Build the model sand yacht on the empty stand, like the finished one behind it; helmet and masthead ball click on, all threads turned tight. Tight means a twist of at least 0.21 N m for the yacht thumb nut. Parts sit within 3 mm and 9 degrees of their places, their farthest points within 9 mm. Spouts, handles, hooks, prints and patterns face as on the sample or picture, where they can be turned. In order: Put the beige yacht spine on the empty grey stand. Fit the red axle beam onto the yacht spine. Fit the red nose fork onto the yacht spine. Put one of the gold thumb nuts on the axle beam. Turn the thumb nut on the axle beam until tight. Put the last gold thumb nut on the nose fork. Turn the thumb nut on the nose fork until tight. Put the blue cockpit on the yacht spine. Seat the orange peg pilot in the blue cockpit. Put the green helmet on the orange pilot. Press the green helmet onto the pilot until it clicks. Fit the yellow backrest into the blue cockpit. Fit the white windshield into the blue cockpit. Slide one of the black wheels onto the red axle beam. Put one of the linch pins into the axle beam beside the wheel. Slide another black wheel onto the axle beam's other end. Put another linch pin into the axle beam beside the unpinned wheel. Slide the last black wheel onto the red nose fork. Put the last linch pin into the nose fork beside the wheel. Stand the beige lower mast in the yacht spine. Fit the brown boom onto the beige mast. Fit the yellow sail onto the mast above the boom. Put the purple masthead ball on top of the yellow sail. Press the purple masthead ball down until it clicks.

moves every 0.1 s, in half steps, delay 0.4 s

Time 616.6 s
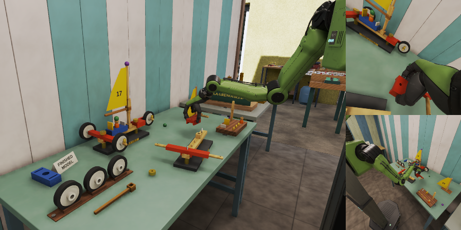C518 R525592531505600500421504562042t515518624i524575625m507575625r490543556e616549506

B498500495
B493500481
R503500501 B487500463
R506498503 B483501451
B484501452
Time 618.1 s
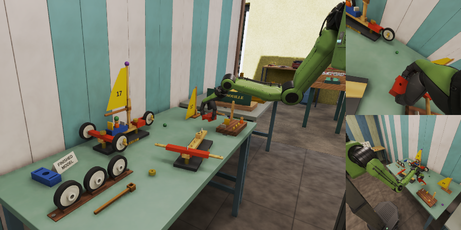C518 R548592546504600499430504571042t516518625i524575625m507575625r490543555e634549508

hold
R493496483500494500500
R485492464500486500500
R476486441500478500500
R471482427500472500500
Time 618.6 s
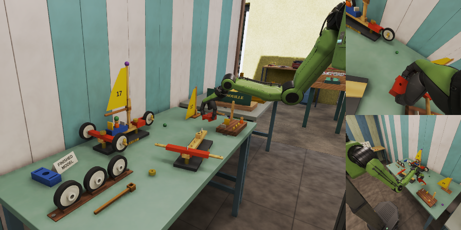C518 R548592546504600499430504571042t516518625i524575625m507575625r490543555e634549508

R466482414500468503500
R466484409501466504500
R470492416501468504500
R477502428502472503500
R485516452501482502500
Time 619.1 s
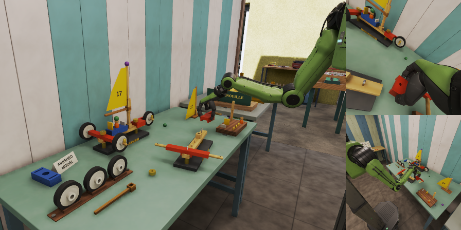C518 R544589535505600500420504560042t516518625i524575625m507575625r490543555e632551502

R493524473500490500500
R498518490
R499508496
hold
hold
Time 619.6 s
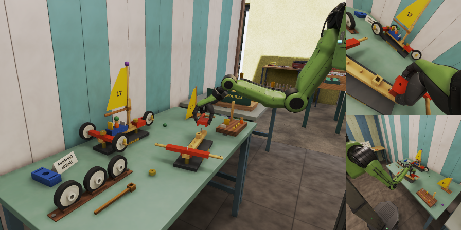C518 R537589516502600502407501537042t516518625i524575625m507575625r490543555e629553490

hold
R498504501500500503500
R496508501
R498510501
R498508501
R500510500
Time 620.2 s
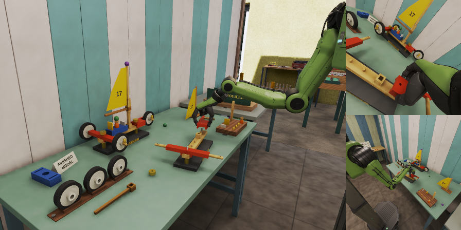C518 R537591515501600502407501536042t516518625i524575625m507575625r490543555e629553489

R500510500
R500512500
R500514500
R498512501
R500510500
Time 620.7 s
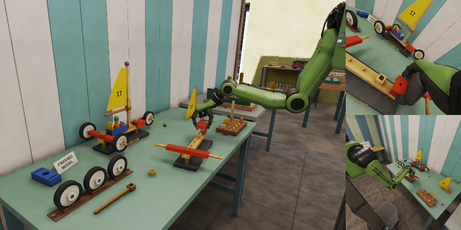C518 R536594515500600501407500536042t516518625i524575625m507575625r490543555e630553489

R501510502
R501512502
R500510500
R500510500
R500512500
